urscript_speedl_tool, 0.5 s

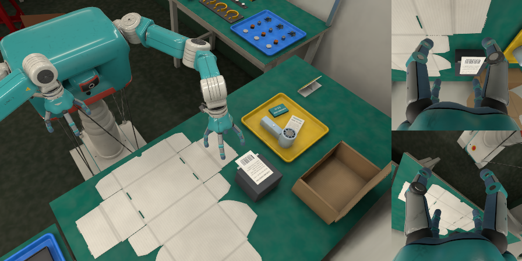R -410 723 566, 1 100 0, 82 -1 57, 112, tips 0 -64 126, 61 0 126, 0 61 126, -61 0 126. L 98 792 522, 21 94 -27, 15 24 96, 112, tips 0 64 126, 61 0 126, 0 -61 126, -61 0 126. Base. Camera 941, 0 81 59, 100 0 0

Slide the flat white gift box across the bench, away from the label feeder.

speedl(in_tool([-0.169, -0.020, 0.069, -0.07, -0.14, 0.31]), a=5) # right
rq_move(39) # right
set_thumb([0.000, 0.017, 0.000]) # right
set_index([-0.017, 0.000, 0.000]) # right
set_middle([0.000, -0.017, 0.000]) # right
set_ring([0.017, 0.000, 0.000]) # right
speedl(in_tool([-0.001, -0.001, 0.038, 0.00, 0.00, 0.00]), a=5) # left
rq_move(45) # left
set_thumb([0.000, -0.018, 0.000]) # left
set_index([-0.023, 0.000, -0.001]) # left
set_middle([0.000, 0.023, -0.001]) # left
set_ring([0.023, 0.000, -0.001]) # left
set_base([0.000, 0.000, 0.000])
